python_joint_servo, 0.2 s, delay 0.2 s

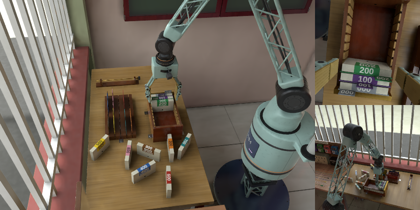R joints 21 27 124 0 28 -111, 592 -222 147, 0 0 -100, 100 1 0, 131. Torso joints 91. Base. Camera 798 876 1156, -12 -71 -69, -99 14 2
arm.servo_j([0.375, 0.476, 2.165, -0.008, 0.497, -1.944])
arm.gripper.move(0.131)
torso.move(0.091)
base.move(0.000, 0.000, 0.000)

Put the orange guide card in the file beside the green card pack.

arm.servo_j([0.375, 0.452, 2.153, -0.007, 0.535, -1.946])
